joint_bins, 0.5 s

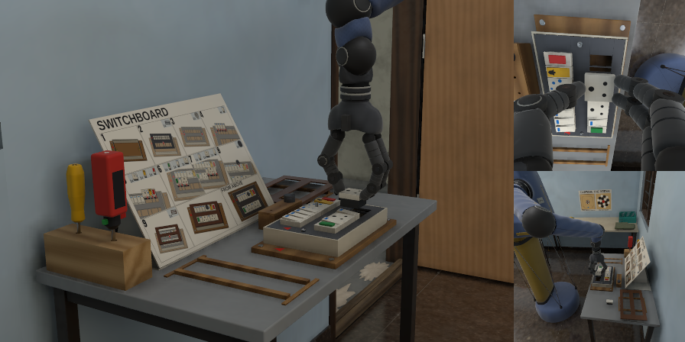R joints 83 52 -112 115 -66 -15 -26, 606 -306 102, 0 1 -100, -100 8 0, 40, tips 0 -32 176, 15 31 178, -15 31 178. Torso joints 813. Camera 137 995 467, 46 -86 -23, -88 -47 -2

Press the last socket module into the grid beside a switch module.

121 125 124 121 137 124 123 43 128 128 128 128 128 128 128 128 128 130
